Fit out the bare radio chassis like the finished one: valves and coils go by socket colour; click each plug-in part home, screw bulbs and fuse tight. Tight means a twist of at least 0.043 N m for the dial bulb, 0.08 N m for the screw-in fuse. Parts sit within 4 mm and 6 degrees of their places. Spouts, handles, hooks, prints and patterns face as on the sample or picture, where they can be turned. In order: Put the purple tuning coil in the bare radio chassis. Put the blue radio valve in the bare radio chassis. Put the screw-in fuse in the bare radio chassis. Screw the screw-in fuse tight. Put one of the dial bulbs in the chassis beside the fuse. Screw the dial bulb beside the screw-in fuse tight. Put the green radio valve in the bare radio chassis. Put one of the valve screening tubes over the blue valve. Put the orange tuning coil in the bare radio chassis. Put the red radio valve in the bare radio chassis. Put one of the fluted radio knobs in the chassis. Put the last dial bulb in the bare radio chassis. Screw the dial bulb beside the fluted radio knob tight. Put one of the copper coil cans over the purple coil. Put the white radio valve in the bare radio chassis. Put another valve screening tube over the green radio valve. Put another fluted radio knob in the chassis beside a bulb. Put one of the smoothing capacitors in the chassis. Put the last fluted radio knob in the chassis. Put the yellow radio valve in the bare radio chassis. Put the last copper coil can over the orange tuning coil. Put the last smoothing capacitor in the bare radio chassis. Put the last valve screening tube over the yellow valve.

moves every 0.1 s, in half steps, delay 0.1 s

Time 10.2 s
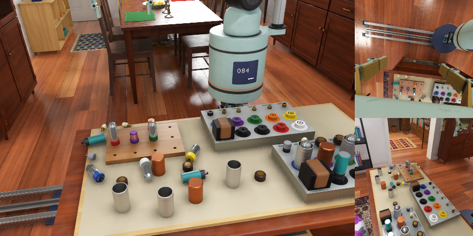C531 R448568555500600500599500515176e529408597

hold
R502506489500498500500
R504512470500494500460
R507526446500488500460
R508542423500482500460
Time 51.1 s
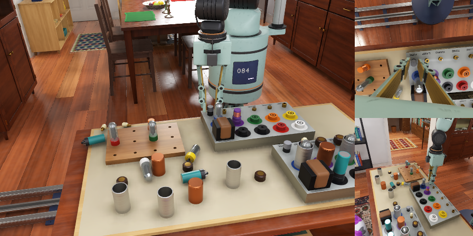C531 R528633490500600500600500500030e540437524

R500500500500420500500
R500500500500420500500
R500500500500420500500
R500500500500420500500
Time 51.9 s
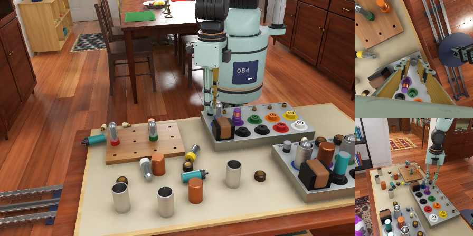C531 R528633490500600500532500595030e540437524

R500500500499420502500
R500500500497420501500
R500500500500420500500
R499500502500420500500
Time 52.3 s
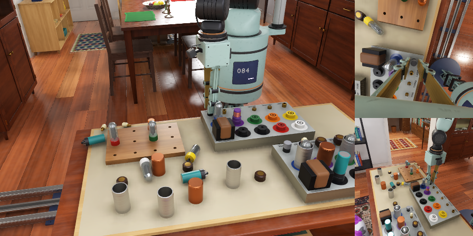C531 R528633490500600499471501596030e540437524

R500500500500420500500
R500498500500420500500
R501500498500428500500
R500500500500458500500
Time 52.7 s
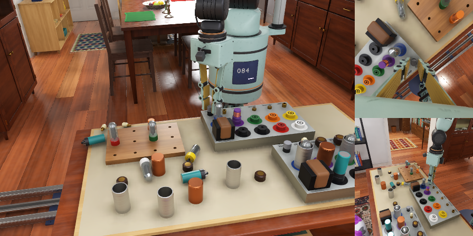C531 R528633489500600500421500562030e540436525

R499500502500486500500
R500500500
hold
R500500500500502500485
hold
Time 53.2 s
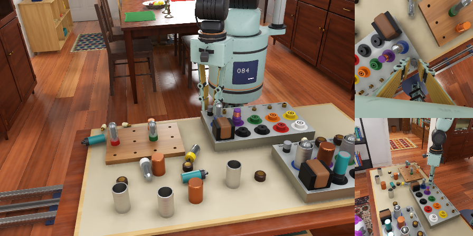C531 R528633490500600500414500552030e540437525

R500500500500500500500
hold
hold
hold
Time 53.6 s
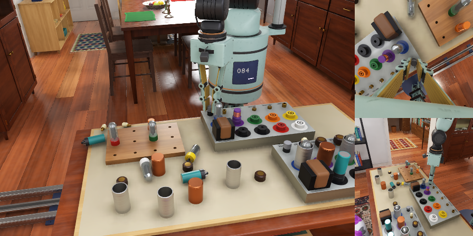C531 R528633490500600500414500552021e540437525

R500500500500508500500
R500500500500538500500
R500500500500566500500
R500500500500578500500
